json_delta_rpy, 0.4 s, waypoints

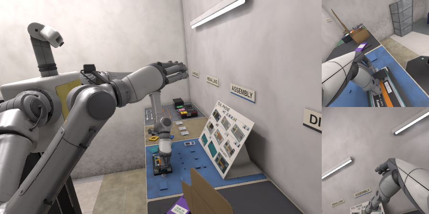R 508 -223 552, 36 90 -24, 88 -24 41, 104, tips 9 -10 133, 25 112 135, 7 113 135, -11 113 131. L 444 121 30, -16 -2 -99, -9 100 -1, 9, tips 17 -33 122, 18 -70 123, 7 -48 73, -11 -45 65. Base. Camera 512 -777 628, -4 96 -28, 99 0 -13

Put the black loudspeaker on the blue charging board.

{"right": {"position": {"x": 0.1, "y": -0.3, "z": -0.1}}, "left": {"position": {"x": 0.2, "y": 0.7, "z": -3.7}, "rotation": {"roll": -0.2, "pitch": -0.6, "yaw": 1.0}, "grip": 0.05, "thumb": {"thumb_x": 0.1, "thumb_y": -2.4, "thumb_z": -0.8}, "index": {"index_x": 0.4, "index_y": 2.7, "index_z": -0.9}, "middle": {"middle_x": 0.0, "middle_y": 0.0, "middle_z": 0.1}, "ring": {"ring_x": 0.0, "ring_y": 0.0, "ring_z": 0.1}}, "base": {"forward": 0.0, "left": -0.1, "turn_left": 0.0}}
